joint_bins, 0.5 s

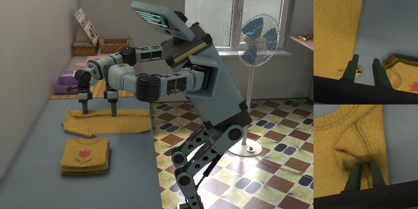R joints 117 -1 -104 41 102 -75 40, 653 -28 22, 1 8 -100, 0 -100 -8, 20. L joints 131 49 -98 114 -86 91 -116, 471 233 131, 0 7 -100, 1 100 7, 31. Torso joints 361. Base. Camera 355 1797 853, -6 -92 -40, -100 6 0

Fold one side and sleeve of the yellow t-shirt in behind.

128 129 128 130 128 128 128 22 128 128 128 128 128 128 128 72 128 128 128 128
